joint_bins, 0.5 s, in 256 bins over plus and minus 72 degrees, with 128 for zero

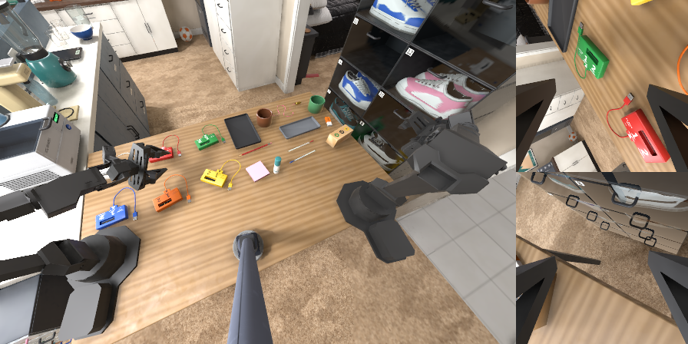R joints -63 -30 141 37 46 153, 263 -671 150, 59 -19 -79, -71 -59 -38, 66. L joints 46 -26 145 -32 11 119, 311 235 152, 61 -50 -62, -40 48 -78, 66. Camera -93 -13 653, 51 -10 -86, -20 -98 0

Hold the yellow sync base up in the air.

128 128 128 128 128 128 255 119 145 133 122 88 40 255
